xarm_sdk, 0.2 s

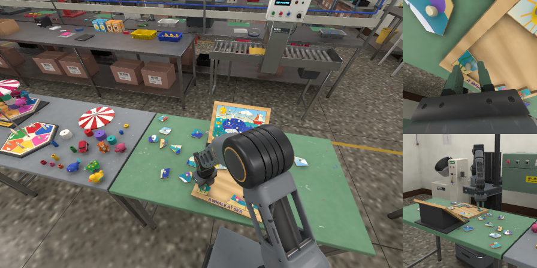R 345 318 59, 0 0 -100, 84 -54 0, 31. Base. Camera 13 197 775, 63 26 -74, 38 -92 0
arm.set_servo_cartesian([344.9, 317.7, 58.9, -179.9, -0.2, 57.0])
arm.set_gripper_position(283)
base.move(0.0, 0.0, 0.0)

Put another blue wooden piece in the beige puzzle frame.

arm.set_servo_cartesian([368.4, 291.6, 78.7, -179.9, -0.1, 47.9])
arm.set_gripper_position(314)
